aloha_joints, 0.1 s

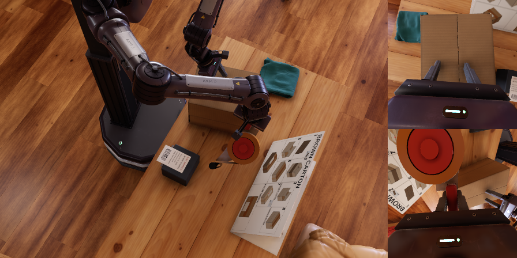R joints 98 45 -114 71 -68 25 44, 573 -289 334, -1 27 -96, -96 26 8, 22. L joints 84 -10 -122 90 -63 -36 8, 425 -88 214, 50 -3 -86, -6 -100 0, 58. Torso joints 936. Base. Camera 564 -944 1624, -12 40 -91, 96 28 0
[1.474, -0.175, -2.129, 1.575, -1.101, -0.627, 0.141, 0.53, 1.712, 0.787, -1.981, 1.242, -1.184, 0.435, 0.768, 0.20, 0.936, 0.000, 0.000, 0.000]

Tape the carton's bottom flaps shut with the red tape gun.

[1.469, -0.173, -2.135, 1.569, -1.091, -0.623, 0.135, 0.53, 1.712, 0.793, -1.938, 1.187, -1.173, 0.560, 0.696, 0.11, 0.936, 0.000, 0.000, 0.001]
